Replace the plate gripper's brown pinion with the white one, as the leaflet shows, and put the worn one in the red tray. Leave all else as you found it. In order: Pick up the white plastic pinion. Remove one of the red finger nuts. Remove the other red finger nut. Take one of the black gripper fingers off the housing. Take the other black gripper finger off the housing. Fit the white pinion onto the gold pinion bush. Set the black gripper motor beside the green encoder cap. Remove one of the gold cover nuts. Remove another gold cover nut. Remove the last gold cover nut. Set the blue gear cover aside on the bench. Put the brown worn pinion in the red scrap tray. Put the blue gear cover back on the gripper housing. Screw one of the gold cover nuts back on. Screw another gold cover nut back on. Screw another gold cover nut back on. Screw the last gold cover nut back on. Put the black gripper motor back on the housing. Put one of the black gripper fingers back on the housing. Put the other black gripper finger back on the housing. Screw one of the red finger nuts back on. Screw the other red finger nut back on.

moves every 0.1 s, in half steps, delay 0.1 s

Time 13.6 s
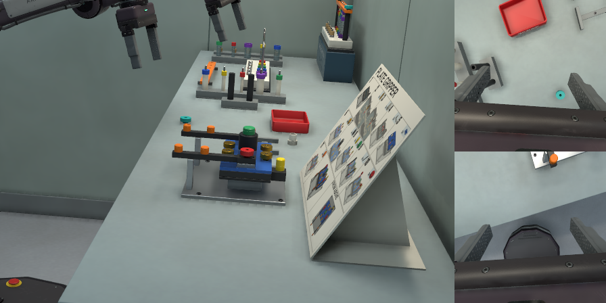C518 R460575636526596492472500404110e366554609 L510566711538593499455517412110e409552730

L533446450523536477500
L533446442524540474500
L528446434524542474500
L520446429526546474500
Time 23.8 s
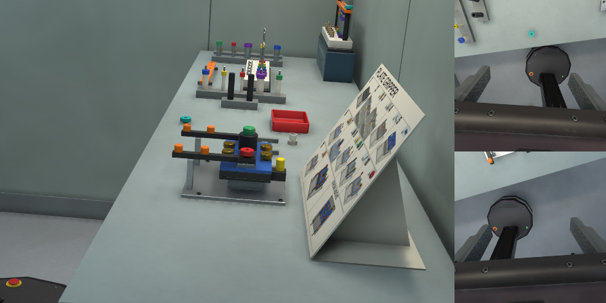C518 R449514585501600500476500403110e379439559 L482513704500600500472500404110e436435762

R492494498
hold
hold
hold
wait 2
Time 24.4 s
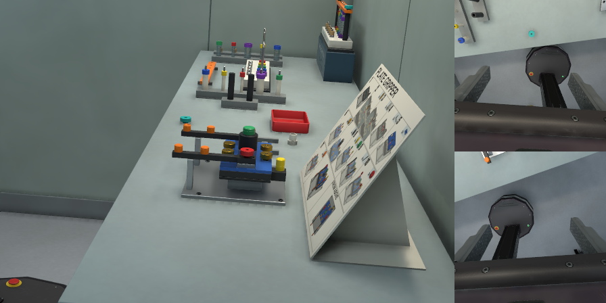C518 R448513584500600500472500404110e377438559 L482513704500600500472500404110e436435762

R498500502
hold
R496498502
R496498502
hold
L496500502
R498506500e506506504 L496506502e504508496
R498514500e506516504 L498514500e504516494
R498522502e506524504 L498522500e504524494
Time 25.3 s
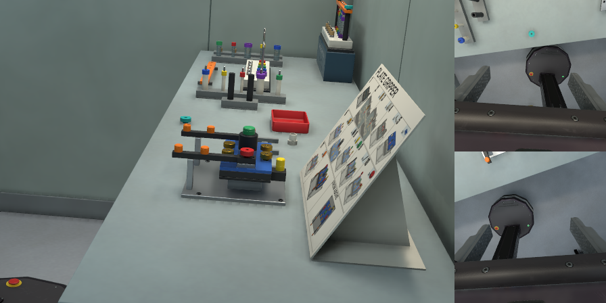C518 R448514584500600500472500404110e378439559 L482514704500600500472500404110e436436762

R498530502e506532502 L498530500e504532494
R496540500e506540502 L498540502e504540496
R496546500e506544500 L498546502e506544496
R496550502e506544500 L496550500e508544496
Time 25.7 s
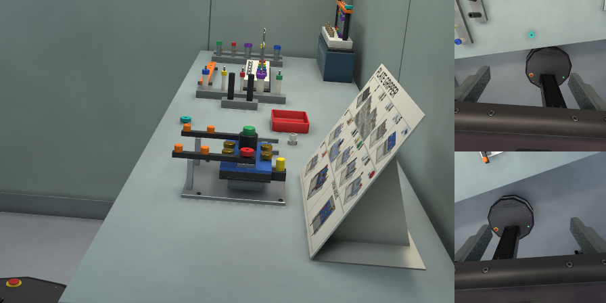C518 R448521584500600500472500404110e378446559 L482521704500600500472500404110e436443762

R498544502e506542502 L496544500e506542496
R498542500e506542502 L496542500e504542496
R496540500e506542502 L498540500e504542496
R496540502e506540502 L498540502e504540494
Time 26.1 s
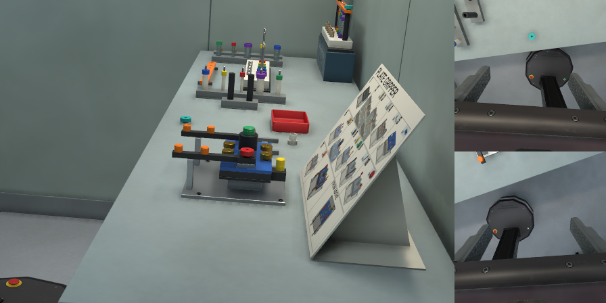C518 R448531584500600500472500404110e378456559 L482531704500600500472500404110e436452762

R498536502e506538504 L496536502e504538494
R498534500e506538504 L496534500e504538494
R498538500e506540502 L498538500e504540494
R496538502e506540502 L498538500e504540494
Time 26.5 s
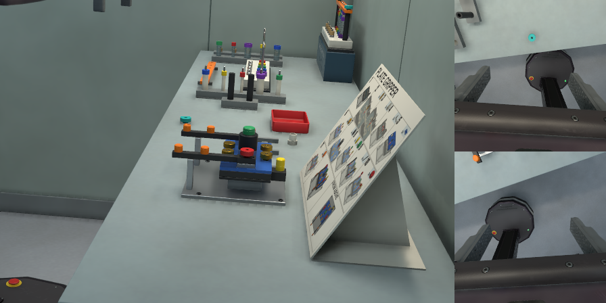C518 R448540584500600500472500404110e378464559 L482540704500600500472500404110e436461762

R496540500e506540502 L498540500e504542496
R498538500e504538502 L496538500e504540496
R498538500e506538504 L496538502e504538496
R498536502e506538504 L498536502e502538494
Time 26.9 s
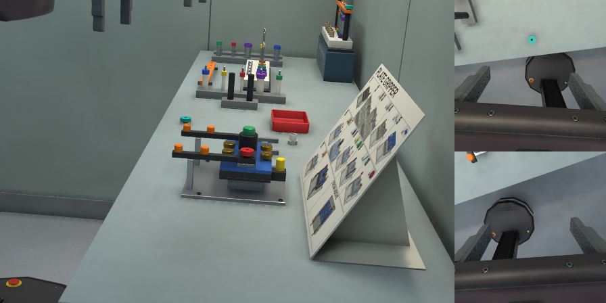C518 R448549584500600500472500404110e378473559 L482549704500600500472500404110e436470762

R496540502e506542502 L498540502e504542494
R496538500e504542502 L498540500e504542496
R498538500e504540502 L498538500e504540496
R498538500e506538504 L496538500e504540494
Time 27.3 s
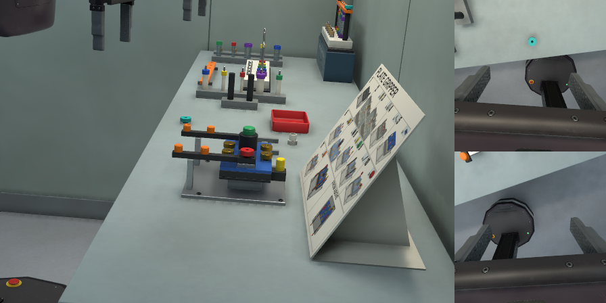C518 R448558584500600500472500404110e378482559 L482558704500600500472500404110e436479762

R498542502e506540502 L496540500e504540496
R498538502e506540502 L498538502e504540496
R498536500e504538502 L498536502e504538496
R498536500e504538502 L498536500e502538494
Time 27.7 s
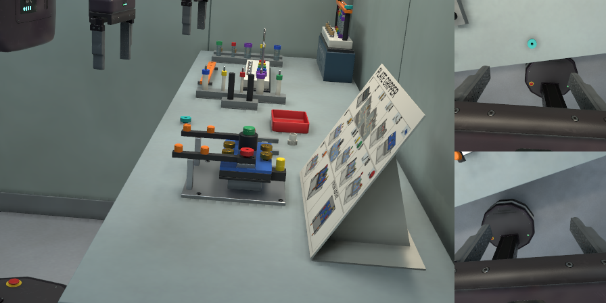C518 R448567584500600500472500404110e378491559 L482567704500600500472500404110e436488762

R496540502e504540502 L496540500e504540494
R496538502e504540502 L498538500e504540496
R498532500e504536504 L498532500e502538494
R498524500e504532506 L498524502e500532494
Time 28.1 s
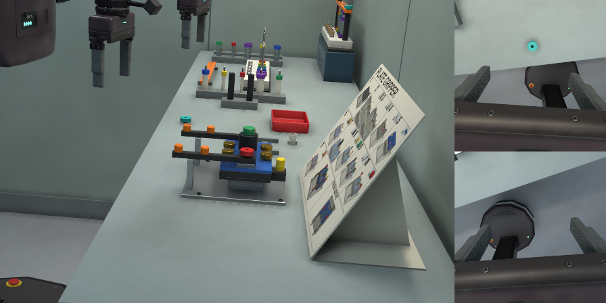C518 R448576584500600500472500404110e378500559 L482576704500600500472500404110e436497762

R498516500e504522504 L498516502e500522494
hold
hold
hold
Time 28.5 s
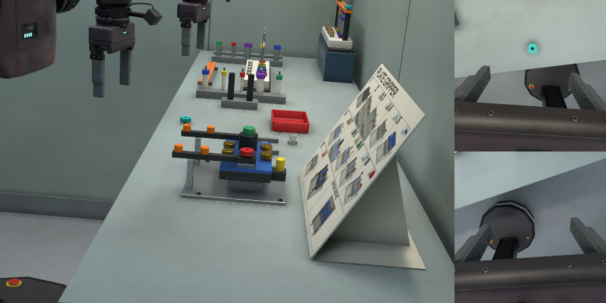C518 R448580584500600500472500404110e378505559 L482579704500600500472500404110e436502762

hold
hold
hold
B504496502
L496500500 B511489505
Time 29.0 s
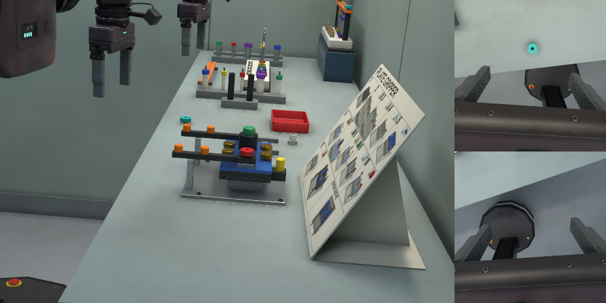C518 R448580584500600500472500404110e378505559 L482579704500600500472500404110e436502762

B520480508
B528472512
B535465515
B540460517
